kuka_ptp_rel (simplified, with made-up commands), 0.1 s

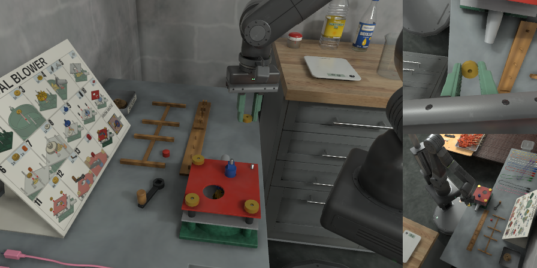R joints -23 21 111 0 48 -107, 401 71 149, 0 -1 -100, 76 65 -1, 24. Torso joints 472. Base. Camera 145 662 514, 46 -70 -55, -82 -57 3

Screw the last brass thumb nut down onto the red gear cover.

PTP_REL {A1 -4.34, A2 -0.79, A3 1.18, A4 -0.02, A5 -0.38, A6 -0.42}
GRIP(0.0)
